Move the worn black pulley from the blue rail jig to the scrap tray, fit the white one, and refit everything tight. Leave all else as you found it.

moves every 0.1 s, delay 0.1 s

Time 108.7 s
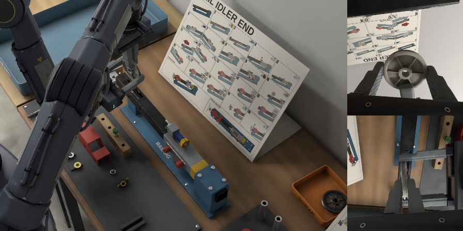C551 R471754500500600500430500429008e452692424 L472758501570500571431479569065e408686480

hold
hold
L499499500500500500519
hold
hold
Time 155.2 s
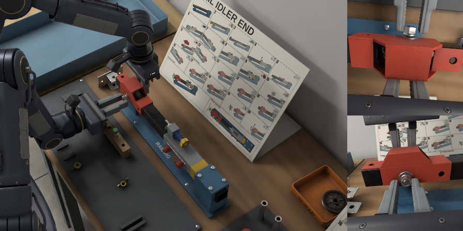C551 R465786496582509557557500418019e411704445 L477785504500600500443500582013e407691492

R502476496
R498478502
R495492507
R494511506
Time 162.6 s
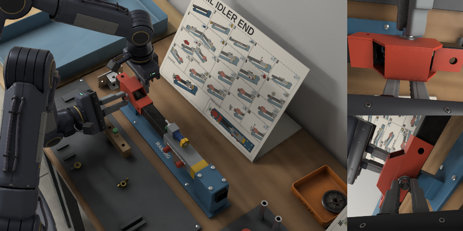C551 R465783496581510557522586454016e425701443 L477785504500600500443500582013e407691492

R500499499500500500510 L499499498500500500515
R500499499500500500509
hold
hold
hold
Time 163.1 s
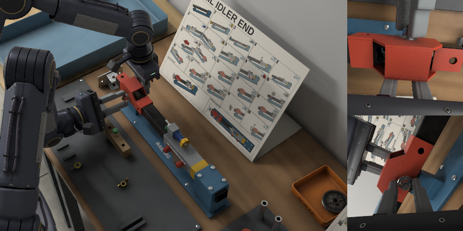C551 R465783496581510557522586454025e425701443 L477785504500600500443500582027e407691492

hold
R499499498 L499498498
R494498495 L500488499
R488496491500501503503 L500476499500501500500
R484491485500503512500 L498463502500505500500
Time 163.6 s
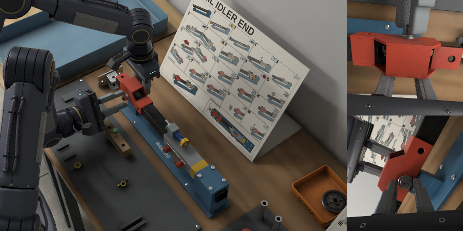C551 R463782495581511557520586454025e424700442 L477780504500600500443500582028e406690492

R483487480501507524500 L495459507500511500540
R486483476501511536500 L487465516500526500540
R489482475500513545500 L479476525500541500540
R492484475497513547500 L474487529500549501540
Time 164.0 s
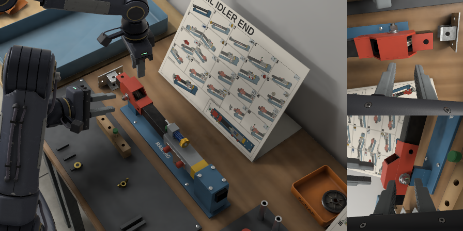C551 R457776486575548546474585454028e434683422 L472767511500600500474500597032e398686495

R495487476492511547500 L472494529501552502540
R500494478485508544500e543492445 L470508527502552504540
R505500480480504540500e546508467 L470521523504549506540
R507507481477501537500e547519486 L470530522504546507500
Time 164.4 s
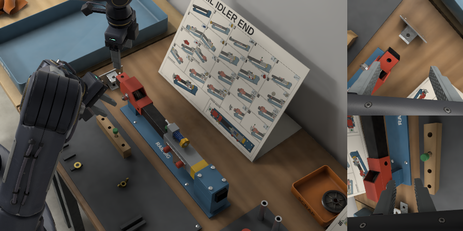C551 R457773477537590524427544448028e451678399 L460769522496600504544498590090e390686502

R508512480477500535500 L470535521504545507500
R505515485483499527500 L476533516503534505500
R502516491491499515500 L487527507502519503500
R500512496496500506500 L495516501501507501500
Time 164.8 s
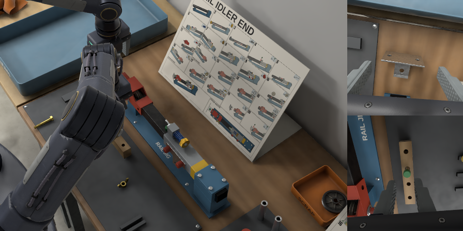C551 R460778471502600502418503442028e464685399 L451782528492599510580500560101e387688506

R500506498
L499500499
hold
hold
R500504500 L500503499
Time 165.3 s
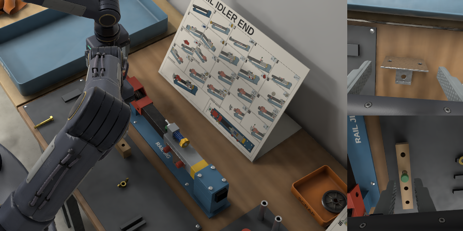C551 R460781471500600500418500442028e466687401 L451785528492599511582500558101e388689507

R499512500 L500510498500501500500
R499517500 L500519498
R499517499500500499472 L500526498
R500512499 L500525499
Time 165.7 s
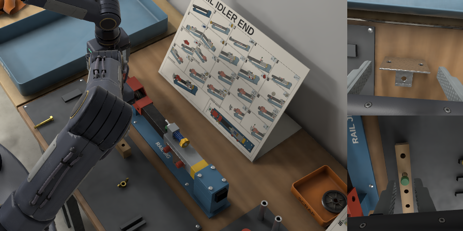C551 R460786471500600500418500442028e467689403 L451790528492599511582500557101e391691508

R499506499 L500518499
L500510499
hold
R500499499 L499500499
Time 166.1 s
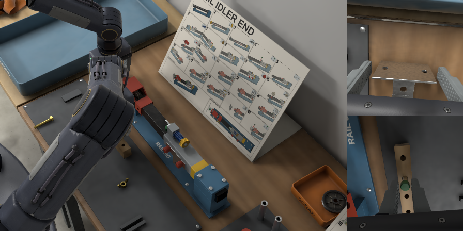C551 R460788471500600500418500443014e467690404 L451797528492599511582500557101e393693509

L499499499500500500460
L499499499500500500460
L500499499500500500460
hold
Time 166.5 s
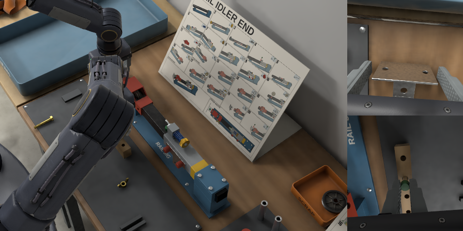C551 R460788471500600500418500443013e467690404 L451797528492599511582500557097e393693509

L500499499501500499460
L500499499501500499460
L499499499500500500490
L499500499500500500490
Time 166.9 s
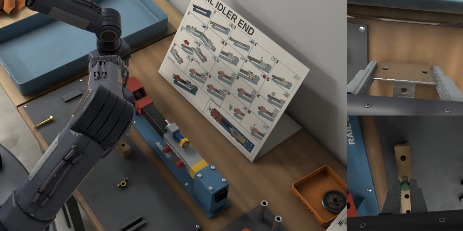C551 R460788471500600500418500443013e467690404 L451797528492599511582500557084e393693509

L499499499500500500490
R499499499
hold
L500499500
hold
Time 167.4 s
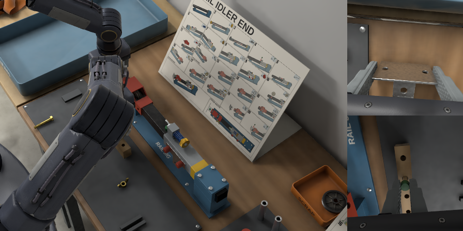C551 R460788471500600500418500443013e467690404 L451797528492599511582500557084e393693509

hold
L500498499
R500495499 L500493498499500499500
R500489499 L501486497498500498500
R499479499 L503475493494500496500
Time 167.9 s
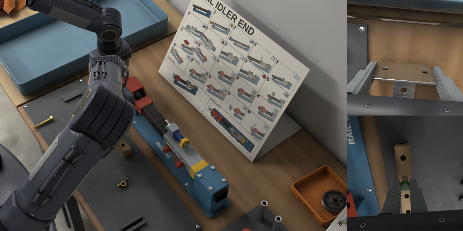C551 R460787471500600500418500442013e467689403 L451796528493599510582500557084e391692509

R499471499 L506468490491499494500
R499470499 L507472489492499495500
R499475499 L506482490496499497500
R500487499 L504493492
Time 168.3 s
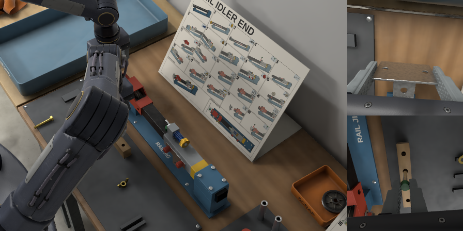C551 R460776471501600500418500443013e464685399 L454785524499600501582500558084e386689509

L502497496
hold
hold
L500498497
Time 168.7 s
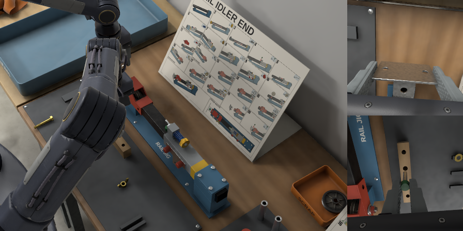C551 R460774471500600500418500442013e464685399 L455784523500600500581500558084e386689508

R499499499 L502498494
L506498490
L508499487
L509499486
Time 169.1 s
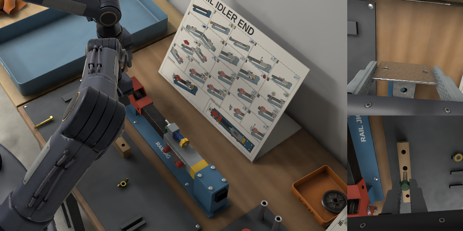C551 R460774471500600500418500442013e464685399 L457784520500600500581500558084e388689507

L508499486
L506499490
L504499493
hold
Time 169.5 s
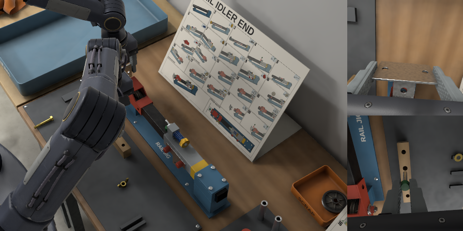C551 R460774471500600500418500442013e464685399 L460784516500600500582500558084e390690506

hold
L499499499
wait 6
L499499499500500500517
hold
hold
hold
hold
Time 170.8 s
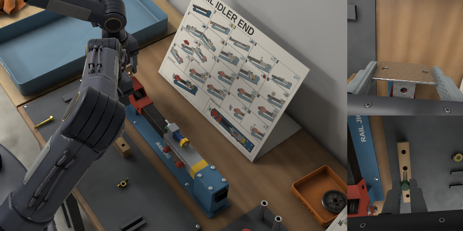C551 R460774471500600500418500442013e464685399 L460784516500600500581500558084e390690506

hold
L499494500
L498484501
L493473505
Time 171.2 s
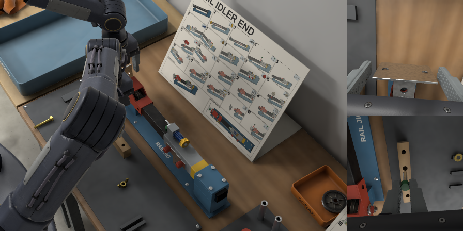C551 R460774471500600500418500442013e464685399 L460783516500600500581500558101e389689506

L485466510
R499495503 L473467513500496500500
R499486511501500501500 L461476511500488500500
R499475522 L453489502500475500460
